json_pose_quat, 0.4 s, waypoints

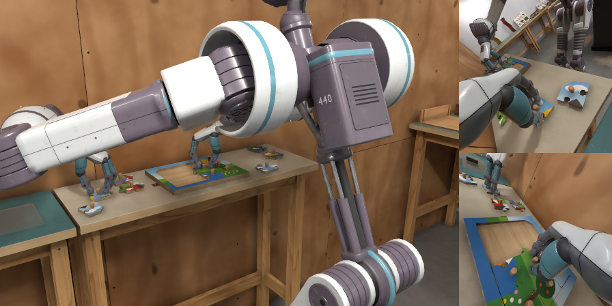R 607 -32 39, 2 6 -100, 80 59 5, 22, tips 21 38 153, 34 80 155, 9 81 154. L 621 358 33, -2 -3 -100, 42 91 -3, 23, tips 22 -37 153, 34 -80 154, 9 -80 154. Base. Camera -664 705 552, 79 -53 -31, -56 -83 -1
{"right": {"position": [0.607, -0.032, 0.039], "rotation": [0.005, -0.450, -0.893, -0.033], "gripper": 0.022, "thumb": [0.021, 0.038, 0.153], "index": [0.034, 0.080, 0.155], "middle": [0.009, 0.081, 0.154]}, "left": {"position": [0.621, 0.358, 0.033], "rotation": [0.008, -0.216, -0.976, 0.016], "gripper": 0.023, "thumb": [0.022, -0.037, 0.153], "index": [0.034, -0.080, 0.154], "middle": [0.009, -0.080, 0.154]}, "base": [0.000, 0.000, 0.000]}

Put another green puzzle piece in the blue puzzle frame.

{"right": {"position": [0.607, -0.032, 0.050], "gripper": 0.039, "thumb": [0.021, 0.026, 0.153], "index": [0.034, 0.085, 0.154], "middle": [0.009, 0.085, 0.154]}, "left": {"position": [0.621, 0.358, 0.032], "rotation": [0.007, -0.216, -0.976, 0.016], "gripper": 0.009, "thumb": [0.022, -0.044, 0.153], "index": [0.034, -0.074, 0.154], "middle": [0.009, -0.071, 0.154]}}
